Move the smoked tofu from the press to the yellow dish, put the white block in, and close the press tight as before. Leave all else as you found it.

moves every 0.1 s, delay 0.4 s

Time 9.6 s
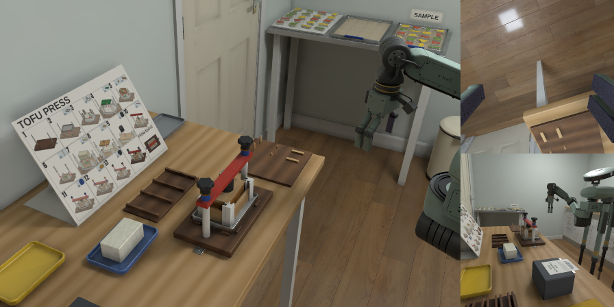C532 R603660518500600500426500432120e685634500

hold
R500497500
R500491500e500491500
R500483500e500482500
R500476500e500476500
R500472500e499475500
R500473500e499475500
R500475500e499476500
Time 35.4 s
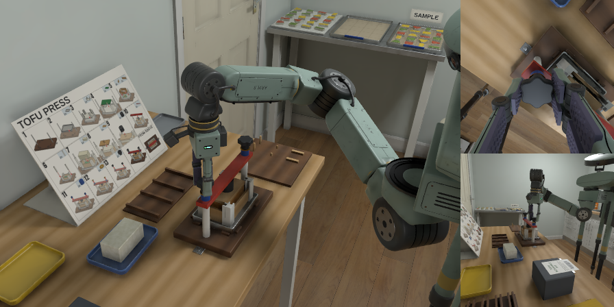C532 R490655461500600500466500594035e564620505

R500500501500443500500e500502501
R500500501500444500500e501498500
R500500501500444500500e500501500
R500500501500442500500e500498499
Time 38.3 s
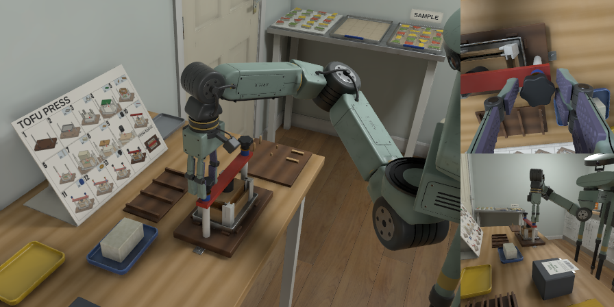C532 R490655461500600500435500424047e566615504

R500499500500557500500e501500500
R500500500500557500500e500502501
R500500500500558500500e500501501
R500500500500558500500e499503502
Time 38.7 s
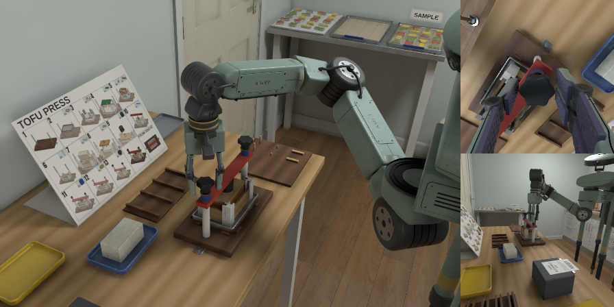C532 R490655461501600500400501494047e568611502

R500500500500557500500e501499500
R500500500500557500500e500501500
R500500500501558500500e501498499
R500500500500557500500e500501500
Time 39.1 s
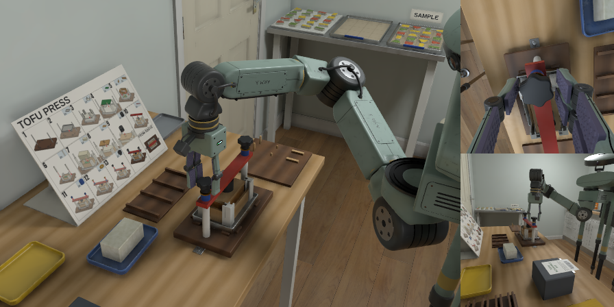C532 R490655461500600500427500569047e568611502

R500500500500557500500e499503501
R500500500500557500500e500501501
R500500500500557500500e500499500
R500500500500557500500e501497499
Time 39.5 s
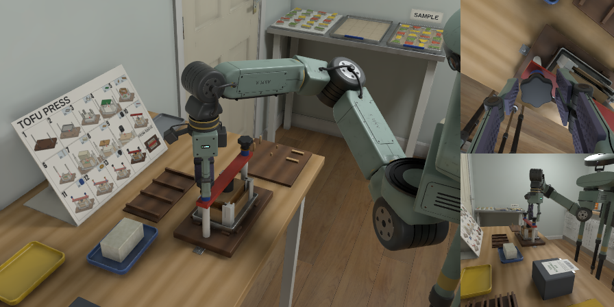C532 R490655461500600500500500600047e568611502

R500500500500557500500e499503501
R500500500500557500500e500501500
R500500500500556500500e499501500
R500500500500554500500
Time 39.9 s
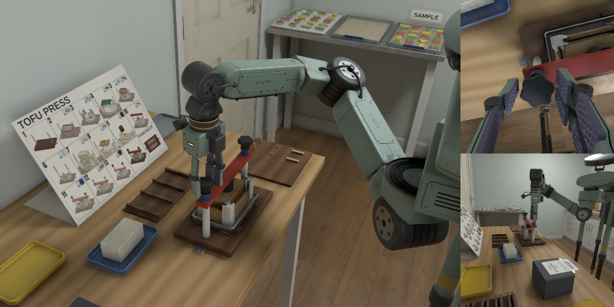C532 R490655461500600500572500569047e568611503

R500500500500542500500e503491497
R500500500500528500500e501498499
R500500500500513500500
R500500500500505500500
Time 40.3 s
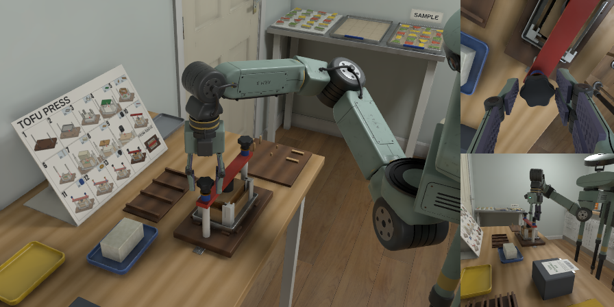C532 R490655461500600500600500496047e568611503

hold
R500500500500500500479
hold
hold
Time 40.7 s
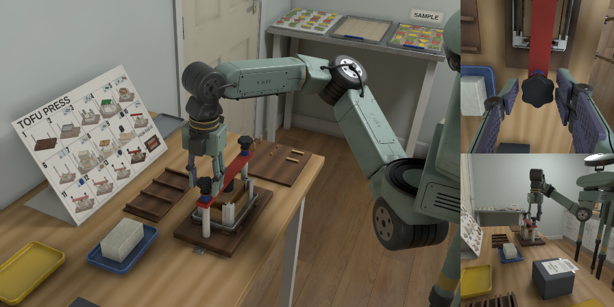C532 R490655461500600500592500462047e569610502

hold
hold
hold
hold
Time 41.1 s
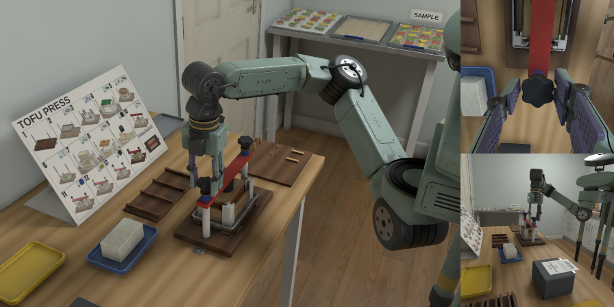C532 R490655461500600500592500461039e569610502

hold
R500500500500484500500
R500500500500468500500
R500500500500454500500e490521507
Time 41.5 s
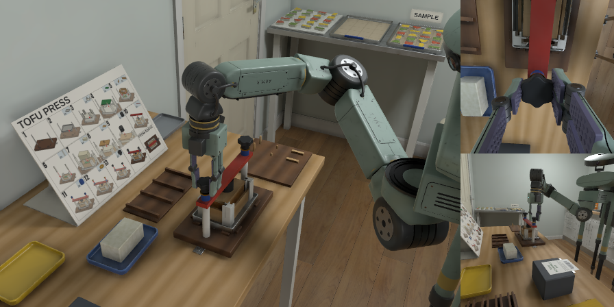C532 R490655461500600500592500461035e569610502

R500500500500447500500
R500500500500444500500
R500500500500444500500e496508502
R500500500500444500500
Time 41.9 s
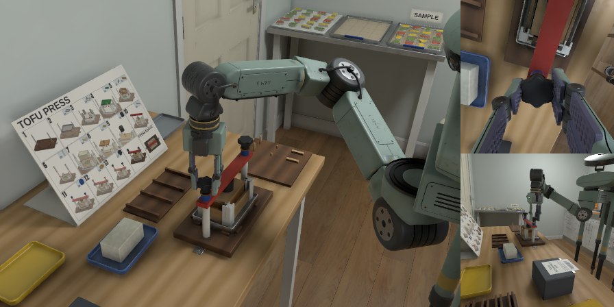C532 R490655461500600500599500490035e568612503

R500500500500444500500e500498499
R500500500500443500500
R500500500500442500500e502496499
R500500500500443500500
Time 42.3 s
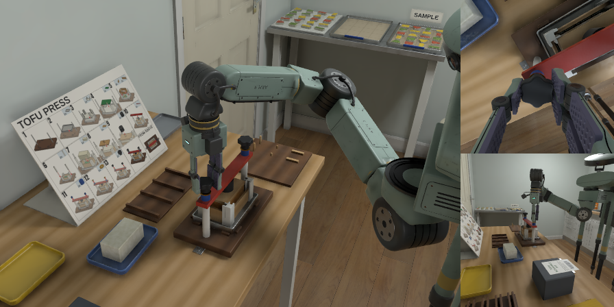C532 R490655461500600500577500564035e565619505

R500500500500443500500e502496499
R500500500500443500500e500500500
R500500500500444500500e502496499
R500500501500443500500e500502501
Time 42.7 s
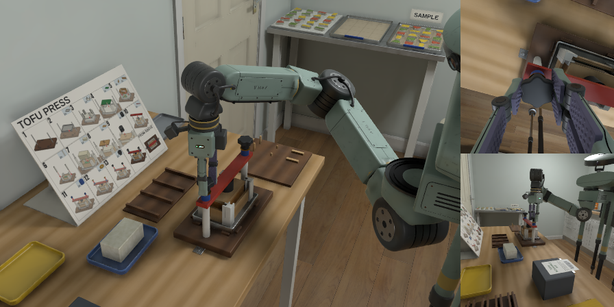C532 R490655461500600500507500600035e564620505

R500500501500443500500e501498500
R500500501500442500500e499503501
R500500501500443500500e500498499
R500500501500443500500e499501500
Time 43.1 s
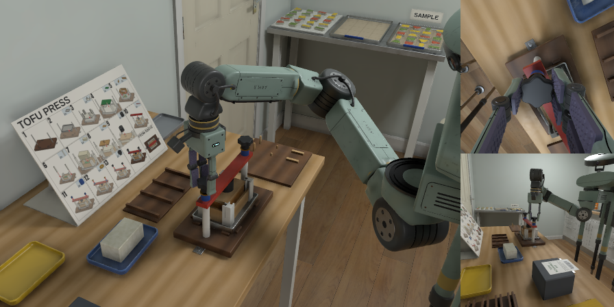C532 R490655461500600500433500574035e564620505

R500500501500443500500e502498500
R500500501500443500500e499502500
R500500501500443500500e501497499
R500500501500443500500e499501500
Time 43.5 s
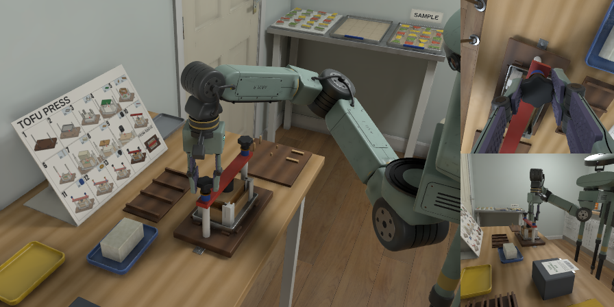C532 R490654461500600500400500502035e564620505

R500500501500444500500e501498500
R500500501500442500500e497503500
R499500501500444500500
R499500501500457500500e498505501
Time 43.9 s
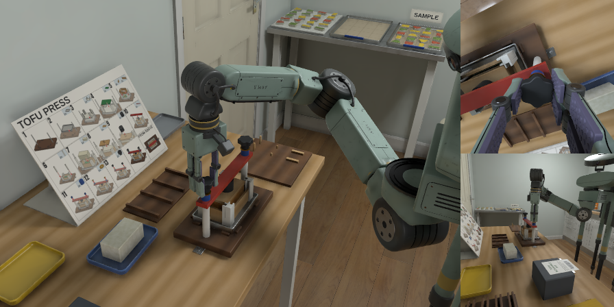C532 R490654461500600500430500429035e564620505

R499500501500473500512e504493499
R499500501500487500500
hold
R500500500
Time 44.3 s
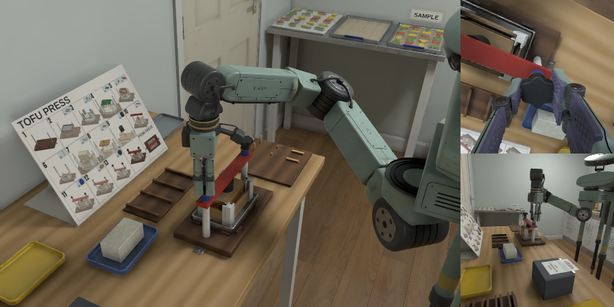C532 R490654461500600500501500400035e563621505

hold
hold
hold
hold
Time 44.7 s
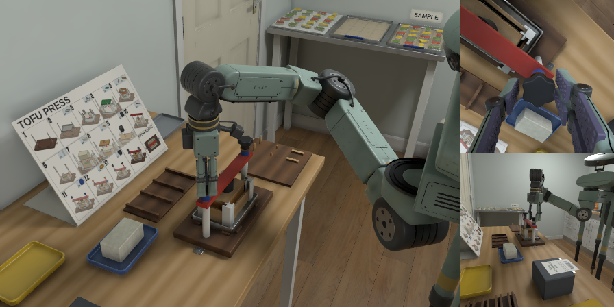C532 R490654462500600500518500402047e564620505

R500500500500515500500
R500500500500532500500
R500500500500546500500e509480495
R500500500500553500500
R501500500500556500500
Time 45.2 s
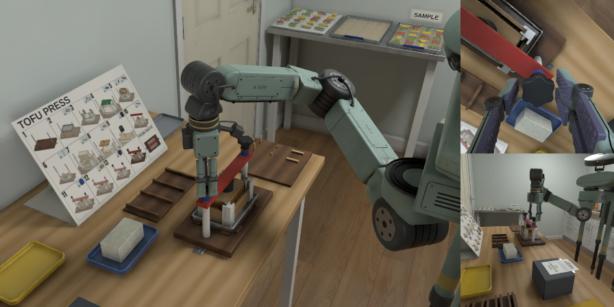C532 R490654461500600500516500401047e564620505

R500500500500557500500e505492497
R500500500500556500500e500502501
R500500500500557500500e499503501
R500500500500557500500e499503501
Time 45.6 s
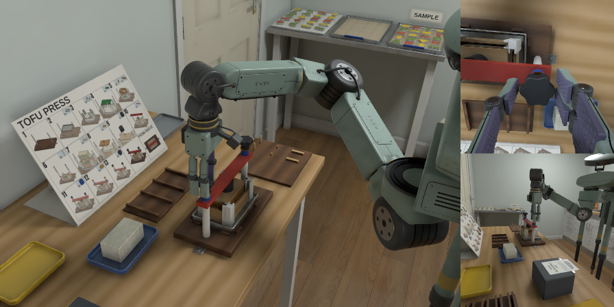C532 R490654461500600500452500412047e567613503

R500500500500557500500e501498499
R500500500500558500500e500500500
R500500500500557500500e501499500
R500500500500556500500e499502501
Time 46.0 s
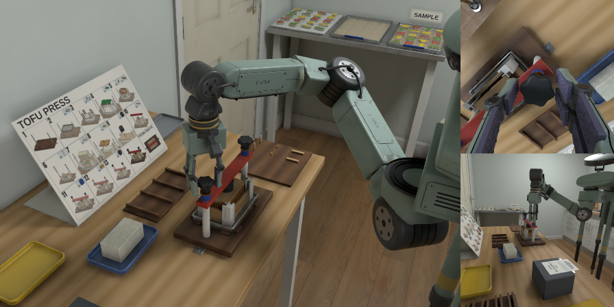C532 R490654461500600500404500473047e568611502

R500500500500557500500e501498499
R500500500500557500500e500500500
R500500500500556500500e499502501
R500500500500556500500e500500500
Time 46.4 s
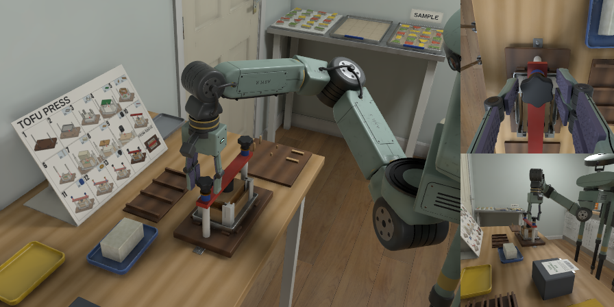C532 R490654461500600500415500552047e568611502

R500501500500556500500e499503501
R500500500500558500500e501498499
R500500500500557500500e500500500
R500500500500557500500e500498499
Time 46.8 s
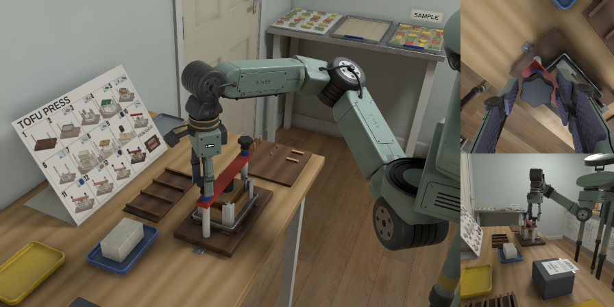C532 R490654461500600499478500598047e568611503

R500500500500557500500e499502501
R500500500500556500500e498503501
R500500500500557500500e499500500
R500501500500557500500e500499499
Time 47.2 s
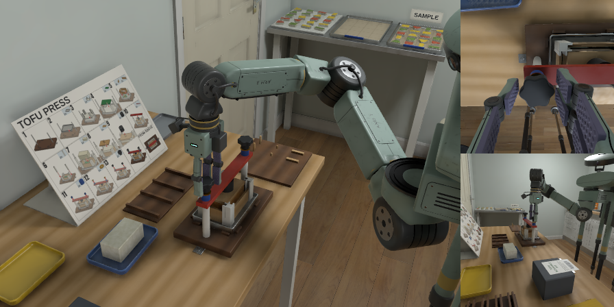C532 R490655461500600500556500583047e569611502

R500500500500555500500e501498499
R500500500500542500500
R500500501500528500500
R500500500500513500500
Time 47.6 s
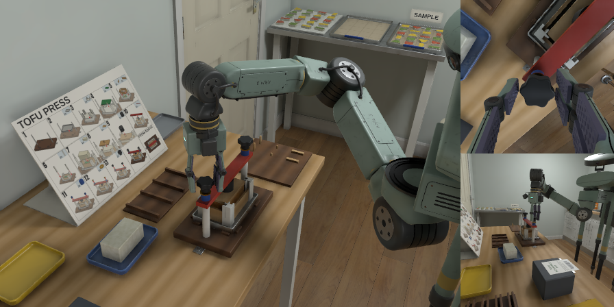C532 R490655461500600500599500517047e568611503

R500500500500504500500
hold
R500500500500500500479
hold
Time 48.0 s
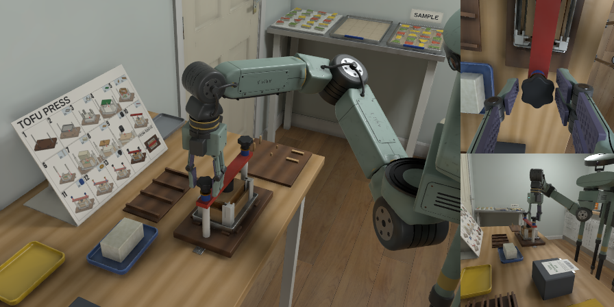C532 R490655461500600500593500464047e569609502

hold
hold
hold
hold
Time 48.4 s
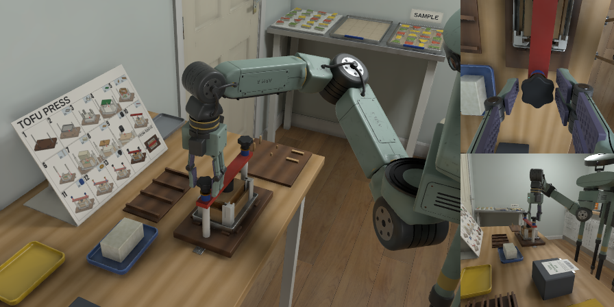C532 R490655461500600500593500463045e569609502

hold
hold
R500500500500485500500
R500500500500468500500
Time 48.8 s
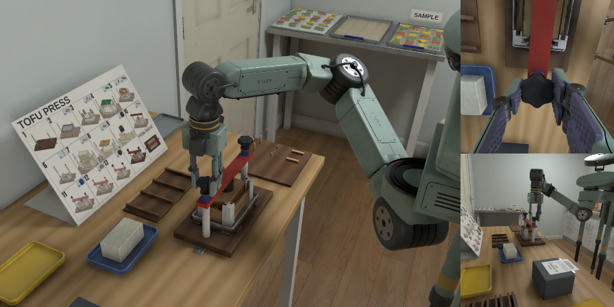C532 R490655461500600500593500463035e569609502

R500500500500455500500
R500500500500449500500e489523507
R500499500500447500500
R500499500500447500500
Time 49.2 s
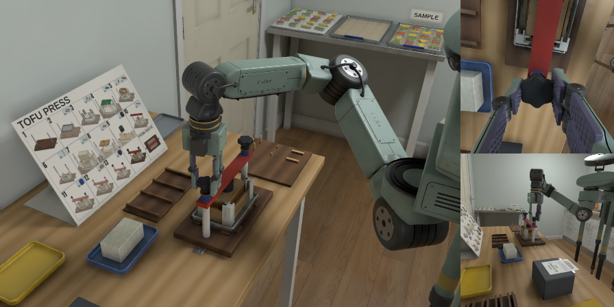C532 R490655461500600500597500476035e569609502

R500499500500446500500e497505501
R500499500500446500500e499500500
R500499500500446500500e501496499
R500499500500446500500e499499499
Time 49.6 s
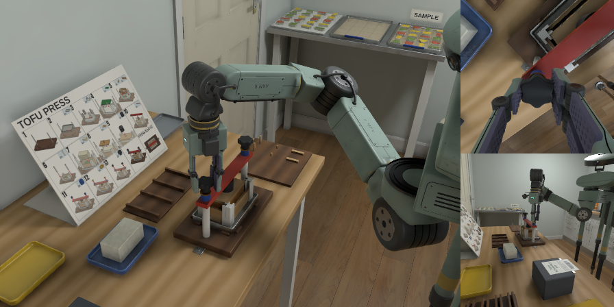C532 R490655461500600500589500546035e565618505

R500499500500446500500e501497499
R500499500500445500500
R500499500500445500500e500499500
R500498500500446500500e500500500
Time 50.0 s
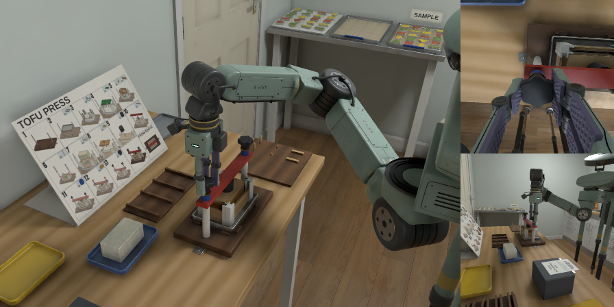C532 R490655461500600500533500595035e565620505

R500498500500445500500e502495499
R500498501500446500500e499499499
R500498500500446500500e502496499
R500498501500446500500e499501500
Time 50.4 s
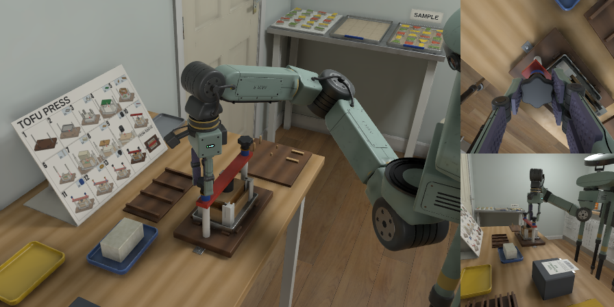C532 R490655461500600500456500590035e564620505

R500498500500445500500e500500500
R500498501500446500500e499501500
R500498501500446500500e501499500
R500498501500446500500e500499500
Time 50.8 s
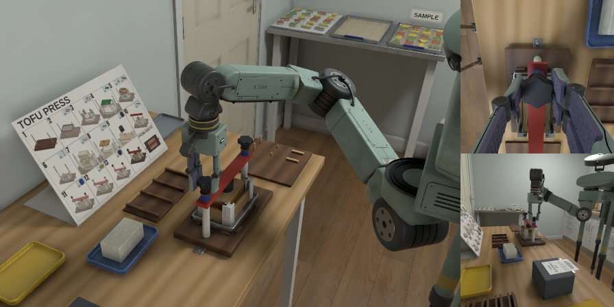C532 R490654461500600500406500535035e564619505

R500497501500446500500e501497499
R500497501500449500500e500498499
R500497501500460500500
R500500500500472500500
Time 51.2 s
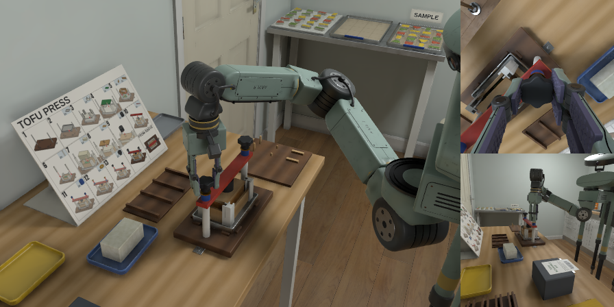C532 R490654461500600500409500459035e564620505

R500501500500486500500
hold
hold
R500493499500501500500
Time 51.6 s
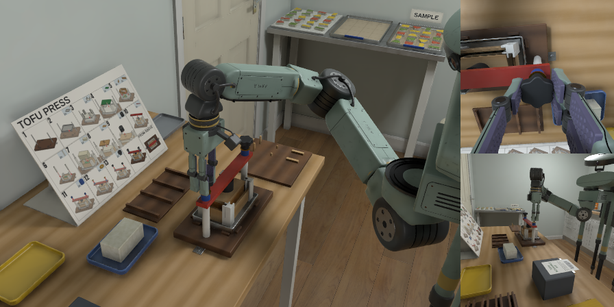C532 R490654461500600500451500413035e564620505

R499486497500503500500
R496486487500506500500
R492491477500509500500
R487500466500512500500
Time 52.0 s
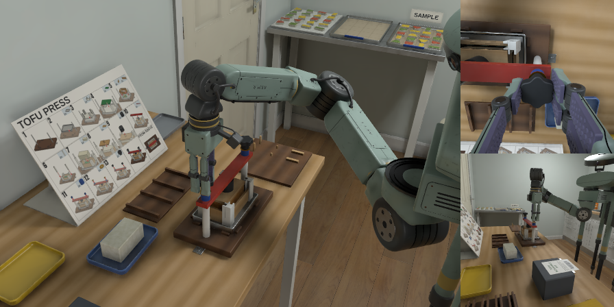C532 R490654461500600500458500409035e563621505

R485508458500514500500e476487482
R484516455500516500500
R485522456500516501500
R485529458500517501500
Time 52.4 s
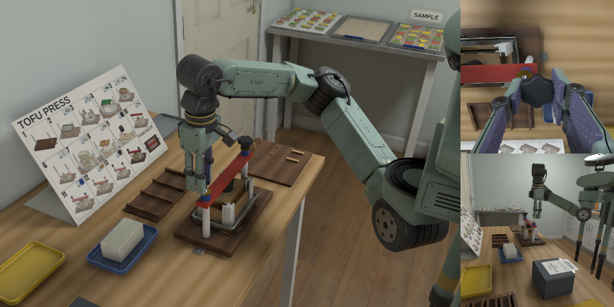C532 R487649455500600500450500414035e560617502

R486533462500517500500
R488538466499517500500
R490542471499517501500e475524492
R492546477499517501500e477529495
